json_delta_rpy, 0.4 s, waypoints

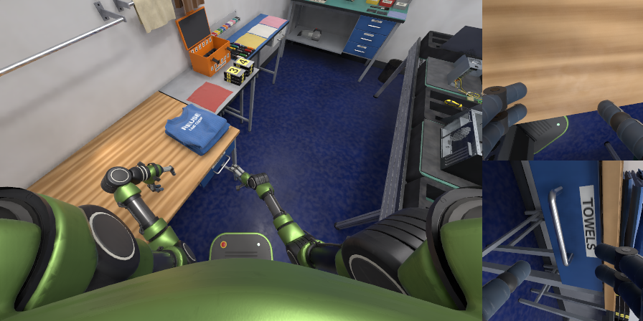R 520 39 772, 64 66 -39, 28 28 92, 63, tips 0 -41 145, 12 39 147, -12 39 147. L 400 358 929, 15 -9 -98, 74 -65 17, 69, tips 0 44 146, 12 -43 147, -12 -43 147. Base. Head 0 60. Camera 99 1 1646, 50 0 -87, 0 -100 0

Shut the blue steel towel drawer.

{"right": {"position": {"x": -36.0, "y": -37.1, "z": 27.6}, "rotation": {"roll": -2.9, "pitch": 3.1, "yaw": -2.2}, "grip": 0.55, "thumb": {"thumb_x": 0.0, "thumb_y": -3.4, "thumb_z": 0.0}, "index": {"index_x": 0.0, "index_y": 2.7, "index_z": -0.1}, "middle": {"middle_x": 0.0, "middle_y": 3.5, "middle_z": 0.0}}, "left": {"position": {"x": -0.1, "y": -0.2, "z": 0.2}, "thumb": {"thumb_x": 0.0, "thumb_y": -0.5, "thumb_z": 0.0}, "index": {"index_x": 0.0, "index_y": -0.4, "index_z": 0.0}, "middle": {"middle_x": 0.0, "middle_y": -0.4, "middle_z": 0.0}}}
